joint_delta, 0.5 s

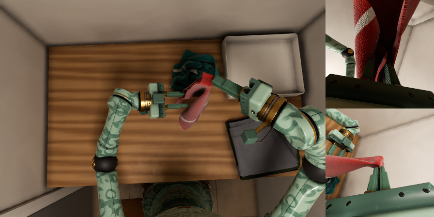R joints 127 28 -55 77 -110 85 -104, 591 -69 1420, 60 72 -37, 24 28 93, 4. L joints 75 13 -25 83 127 -90 -12, 594 -8 1173, 0 -98 -17, 100 0 0, 26. Torso joints 260. Base. Camera 451 73 2025, 14 -1 -99, -6 -100 0

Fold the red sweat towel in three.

R500500500499500500500503 L501495498498494504499500 B500500499
